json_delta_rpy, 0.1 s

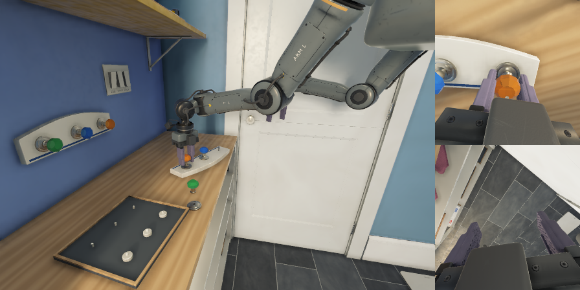R 543 -155 158, 0 0 -100, 0 -100 0, 94. L 528 380 50, 0 0 -100, -21 98 0, 37. Base. Camera -170 708 405, 77 -53 -35, -56 -83 2

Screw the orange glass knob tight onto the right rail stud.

{"left": {"position": {"x": -0.4, "y": 0.3, "z": -1.0}, "rotation": {"roll": 0.0, "pitch": -0.1, "yaw": -11.3}, "grip": 0.28}}
